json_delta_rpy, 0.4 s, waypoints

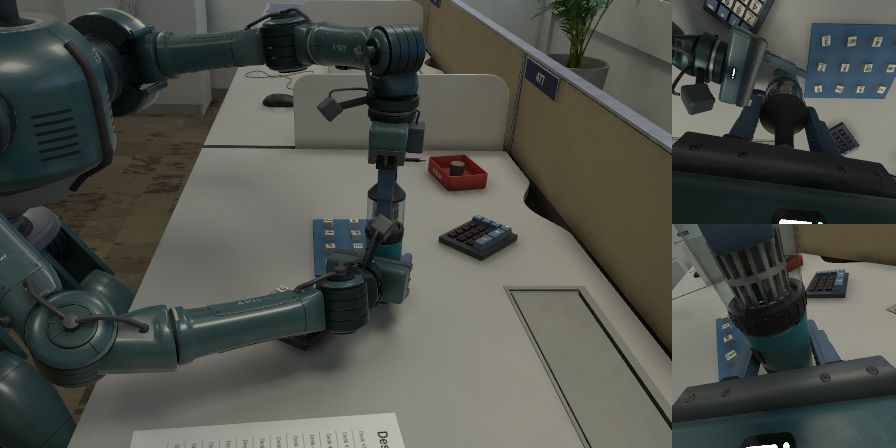R 571 66 55, 9 97 -22, 100 -10 0, 53. L 568 47 159, 0 0 -100, -9 100 0, 53. Base. Camera 694 -758 528, -21 87 -45, 97 25 2

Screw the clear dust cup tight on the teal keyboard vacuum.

{"right": {"position": {"x": 0.4, "y": -0.3, "z": -0.9}, "rotation": {"roll": -0.1, "pitch": 0.1, "yaw": -0.2}, "grip": 0.40}, "left": {"position": {"x": -0.1, "y": -0.3, "z": -0.2}, "rotation": {"roll": 0.1, "pitch": -0.1, "yaw": -19.5}, "grip": 0.59}, "base": {"forward": 0.2, "left": 0.3, "turn_left": 0.0}}
